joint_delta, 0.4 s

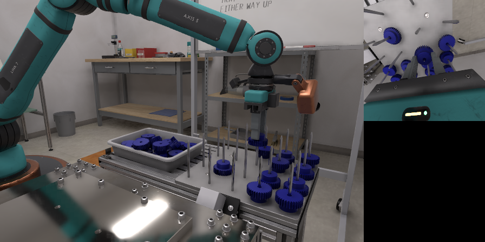R joints -4 37 76 0 67 24, 978 65 96, 0 0 -100, 33 94 0, 35. Camera 960 -615 300, -27 93 -25, 96 28 -1

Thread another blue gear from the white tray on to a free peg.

R500522528501451500492
